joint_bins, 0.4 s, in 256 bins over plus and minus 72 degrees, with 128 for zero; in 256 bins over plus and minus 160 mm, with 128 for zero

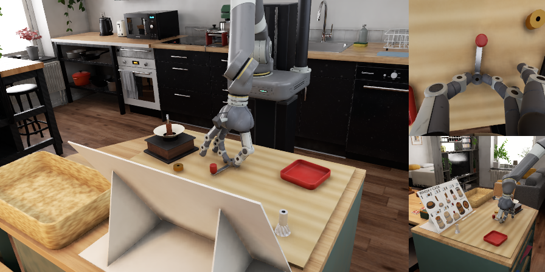R joints -19 32 6 108 -27 41 124, 578 197 35, 14 -5 -99, -14 -99 3, 19, tips 0 -22 175, 30 95 176, 0 21 177, -30 94 176. Torso joints 786. Base. Camera 1361 702 534, -72 -56 -41, -59 80 -6

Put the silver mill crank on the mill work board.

128 128 128 128 128 128 127 33 128 107 137 128 128 128 128 160 144 128 128 128 128 128 128 128
